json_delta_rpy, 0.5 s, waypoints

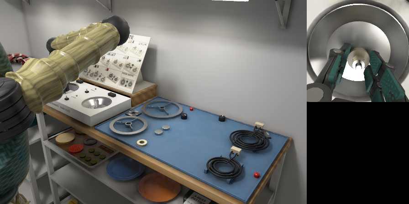R 580 356 921, 0 0 -100, 26 -97 0, 37. Base. Camera -146 -884 1444, 71 58 -41, 63 -77 0

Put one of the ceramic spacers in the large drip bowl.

{"arm": {"position": {"x": 0.3, "y": 0.3, "z": -4.0}, "rotation": {"roll": 0.1, "pitch": -0.4, "yaw": 0.7}, "grip": 0.47}, "base": {"forward": 0.1, "left": 0.0, "turn_left": 0.0}}
